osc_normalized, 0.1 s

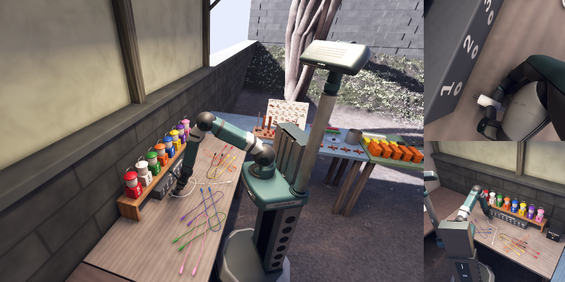R 561 -179 782, 68 32 -66, -35 -65 -67, 2, tips 20 34 106, 19 57 108, 6 45 63. Base. Camera 493 787 1752, -17 -85 -51, -98 19 2

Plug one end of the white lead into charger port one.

[0.026, -0.015, 0.000, 0.000, 0.000, 0.000, 1.00, 0.000, 0.000, 0.000, 0.000, 0.000, 0.000, 0.000, 0.000, 0.000, 0.000, 0.000, 0.000]
